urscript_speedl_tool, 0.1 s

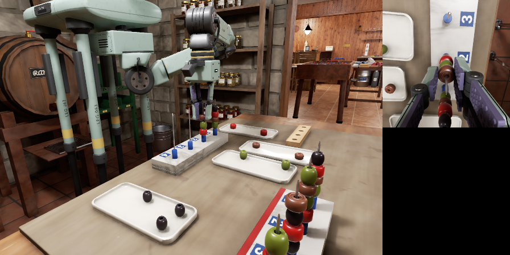R 30 162 676, 0 100 0, -84 0 55, 21. Base. Camera 291, -1 29 96, 100 3 0

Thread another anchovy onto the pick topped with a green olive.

speedl(in_tool([0.003, 0.004, 0.015, 0.00, 0.00, 0.00]), a=5)
rq_move(215)
set_base([0.000, 0.000, 0.00])
